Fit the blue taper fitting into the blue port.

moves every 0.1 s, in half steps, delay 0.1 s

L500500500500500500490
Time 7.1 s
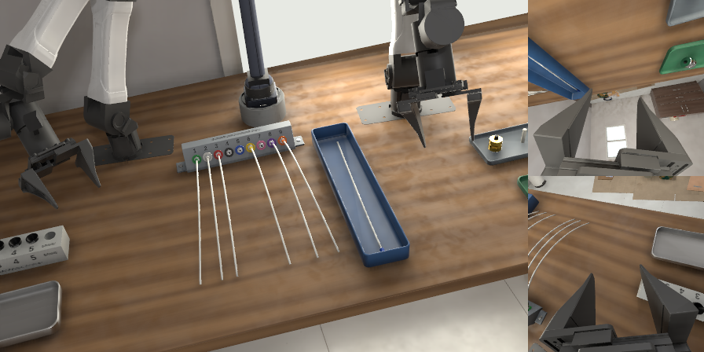C540 R400657435539571441422491438075 L558658448504579439594477475075

L493496492502498501500
L483490480502492504481
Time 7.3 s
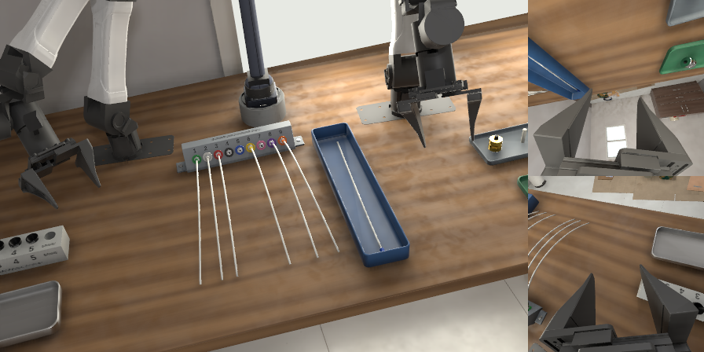C540 R400657435539571441422491438075 L558658448504579439594477475066

L469484462505486506500
L454480448504482508490
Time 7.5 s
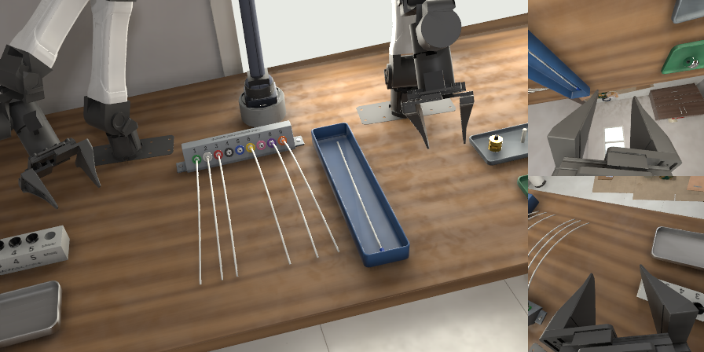C540 R400657435539571441422491438075 L556657446504580440595479478056

L442484434504478511500
L435490424506476512491
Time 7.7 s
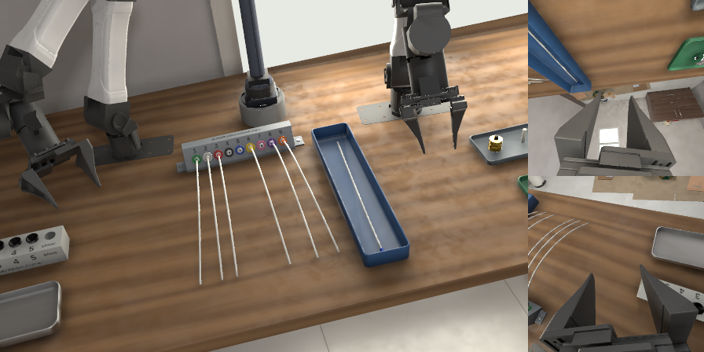C540 R400657435539571441422491438075 L551655440505581442597482484046

L432502417508474513500
L431516416508474513490
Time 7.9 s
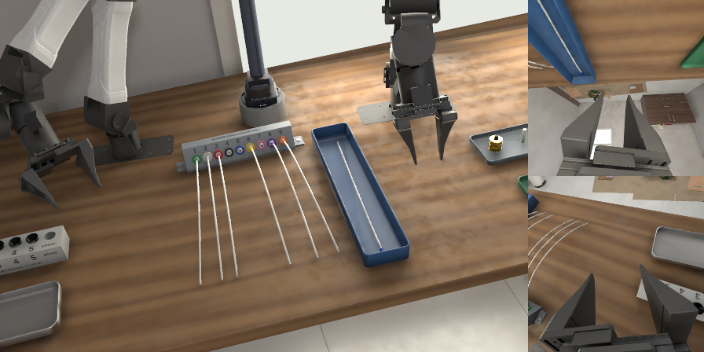C540 R400657435539571441422491438075 L544655432506582444599487492037

L433532423508474513500
L439546432508474513491
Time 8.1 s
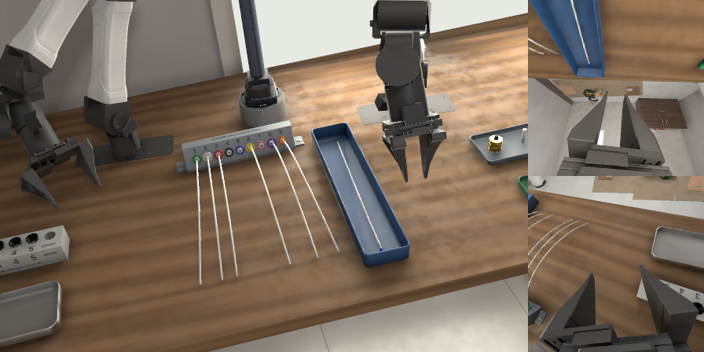C540 R400657435539571441422491438075 L538656423507584445600493501027

L451554446506478512500
L465554456504482508500
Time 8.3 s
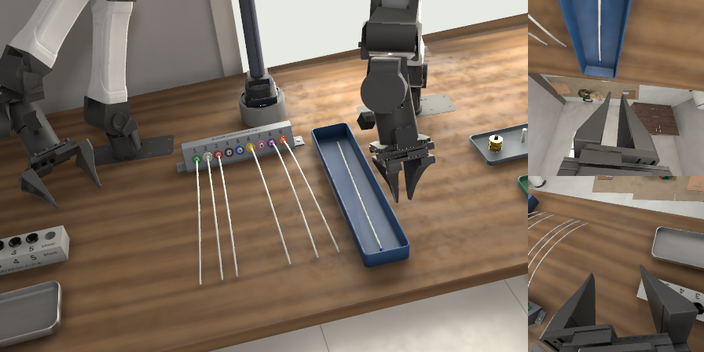C540 R400657435539571441422491438075 L532661417507585448600497509018

L479548472
L489540484502494501500
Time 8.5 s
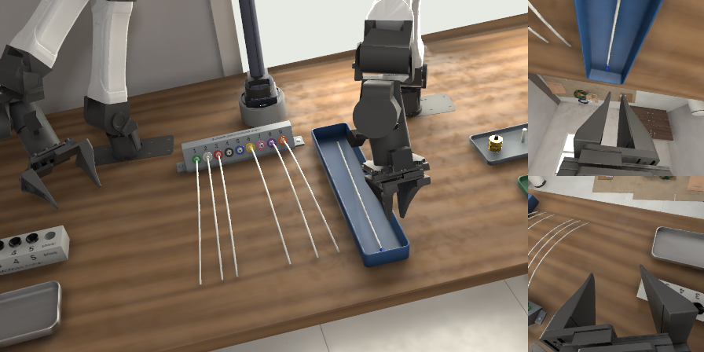C540 R400657435539571441422491438075 L529667414508586450599500514018

L495528494
hold
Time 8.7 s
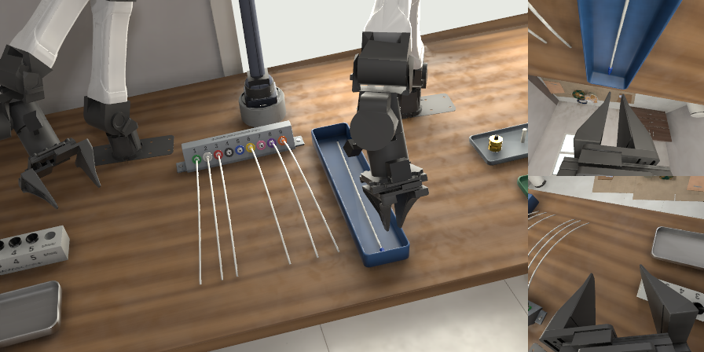C540 R400657435539571441422491438075 L528669412508586450599500516018

L500514503504500498500
hold
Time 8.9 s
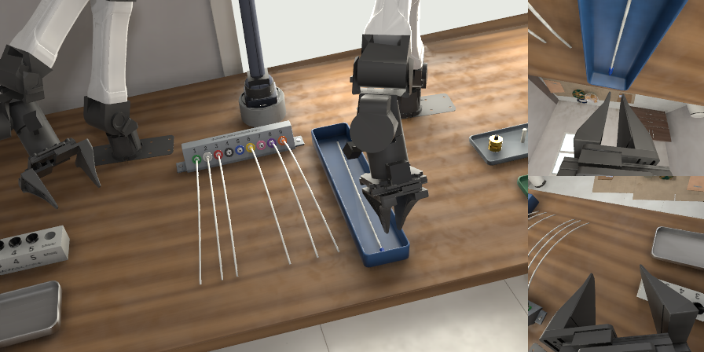C540 R400657435539571441422491438075 L528670412507586450599501516018

hold
hold
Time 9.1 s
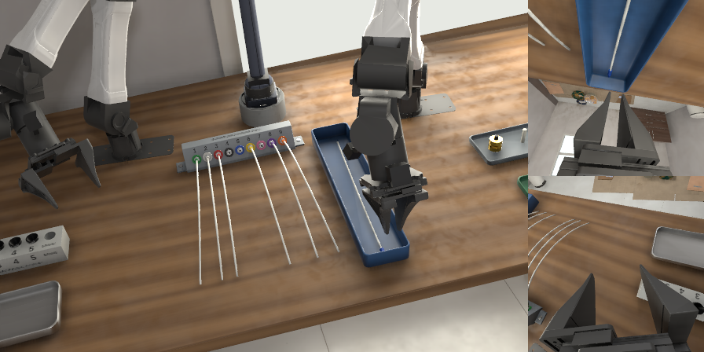C540 R400657435539571441422491438075 L529670412508587451599500516018

L497506500500500500500
L493504502496502499500
L488508503490502500500
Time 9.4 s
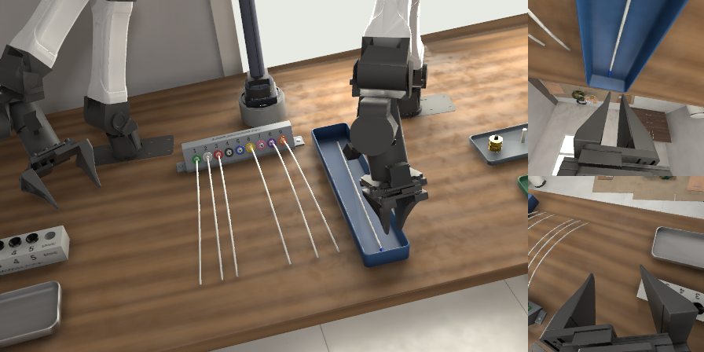C540 R400657435539571441422491438075 L528670412508586450599500515018

L486520509486506499500
L484530511484508498500
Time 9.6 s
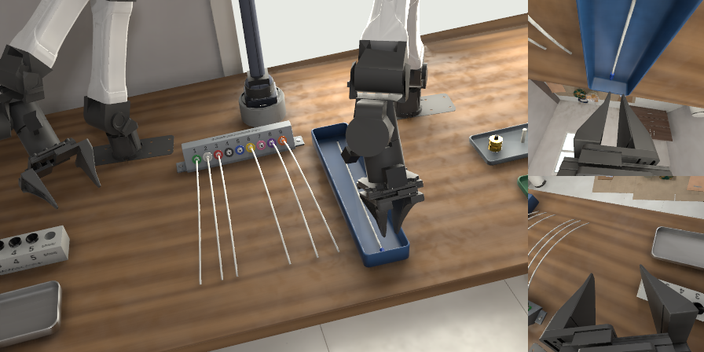C540 R400657435539571441422491438075 L527672413507585448599501514018

L488538509
L492540504494504498500
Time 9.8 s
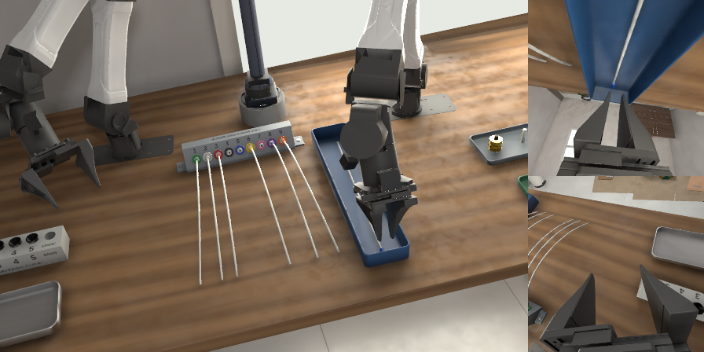C540 R400657435539571441422491438075 L525677414506583444599500512018

L497530500
L499524502
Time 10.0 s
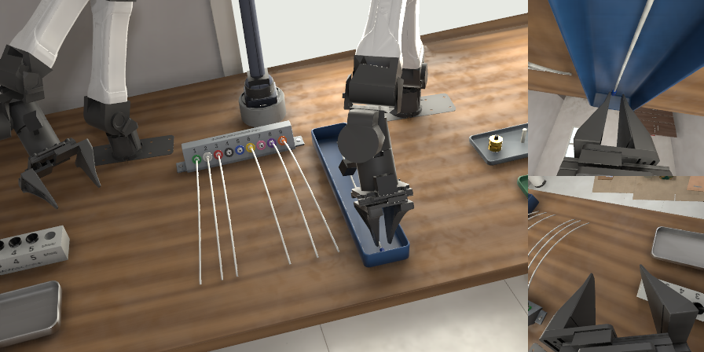C540 R400657435539571441422491438075 L525679414505581442599501511018

hold
L502518507
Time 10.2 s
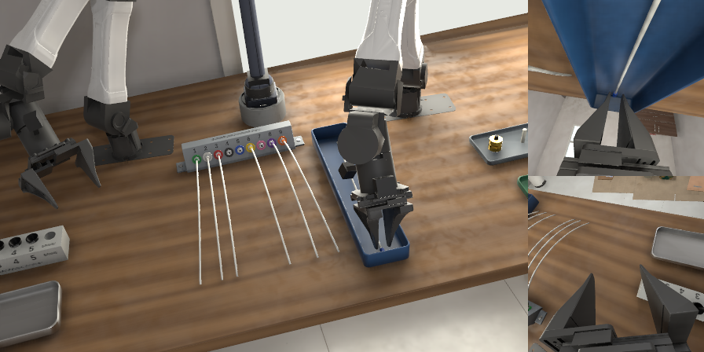C540 R400657435539571441422491438075 L525680414505581441599501511018

hold
hold
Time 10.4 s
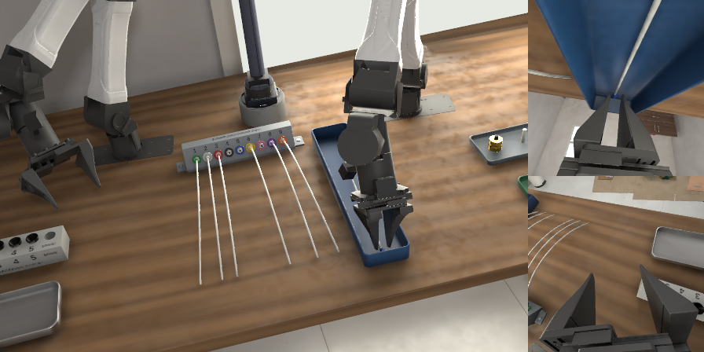C540 R400657435539571441422491438075 L525681414505581442599501511018

hold
L505510494501500498500
L506510485500500500500
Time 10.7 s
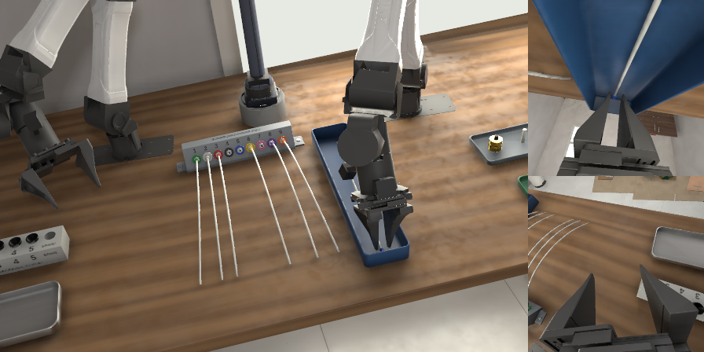C540 R400657435539571441422491438075 L525681414505581442599501511018

L504510485
hold
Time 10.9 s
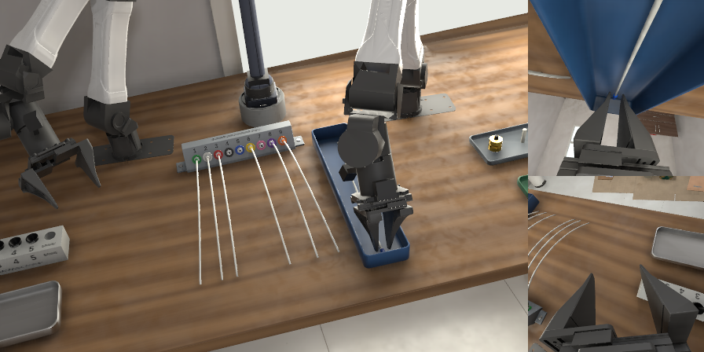C540 R400657435539571441422491438075 L525681413505581441599501511018

hold
L504510495501500498482
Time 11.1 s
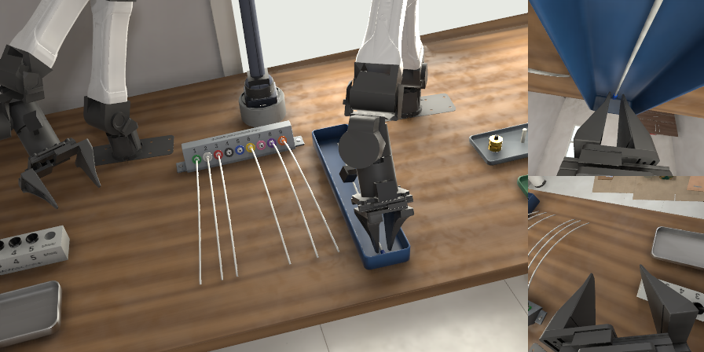C540 R400657435539571441422491438075 L525681412505581441599501511018

hold
hold
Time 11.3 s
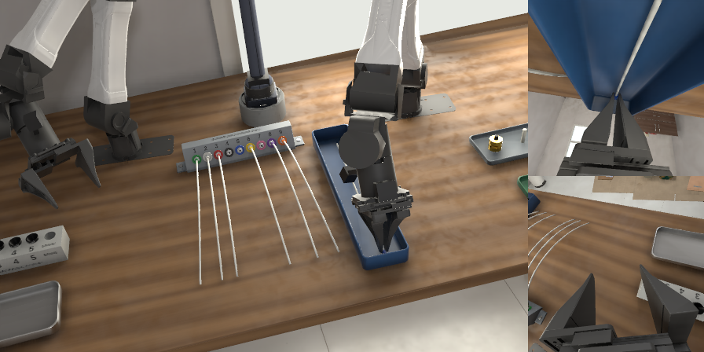C540 R400657435539571441422491438075 L525681412506581441599501511006

hold
L502508497
L501494498499500502500
L500476500498500503500
L498456503
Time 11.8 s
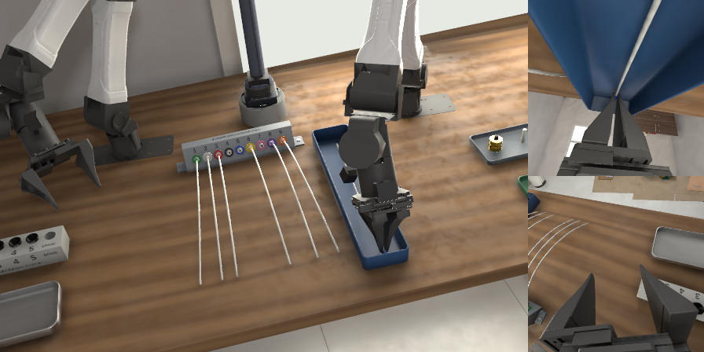C540 R400657435539571441422491438075 L525681412505580441599501511006

L494440505497500500500
L490426503
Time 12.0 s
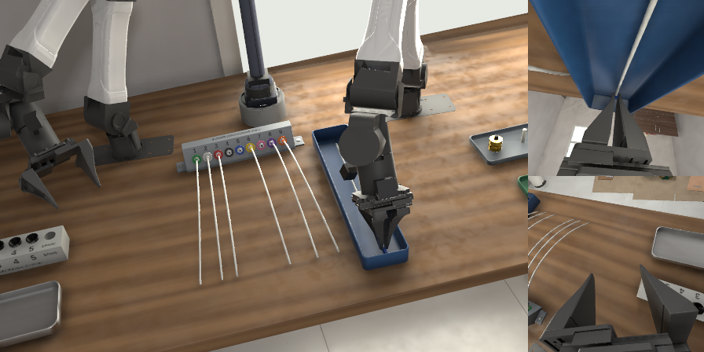C540 R400657435539571441422491438075 L525679413505581442599501510006

L490424503
L493436502
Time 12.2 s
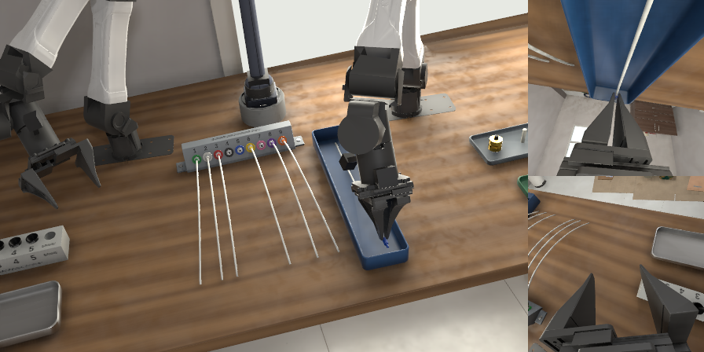C540 R400657435539571441422491438075 L525673414506581442599501511006

L496454502
L498472503
